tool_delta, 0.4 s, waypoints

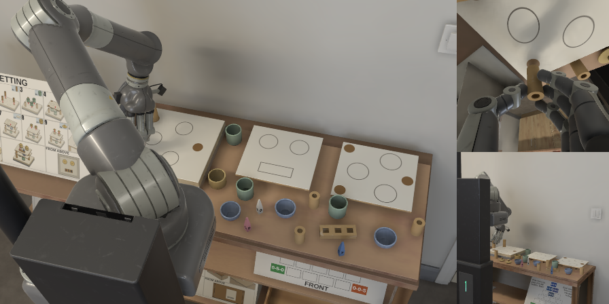R -373 1159 1025, -29 91 -29, 62 -6 -79, 23, tips 0 -20 175, 30 16 176, 0 26 179, -30 16 176. Camera 1302, -6 77 63, 100 7 0

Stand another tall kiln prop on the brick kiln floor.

R508499516498500501485t500506498i500500500m500488497r500500500
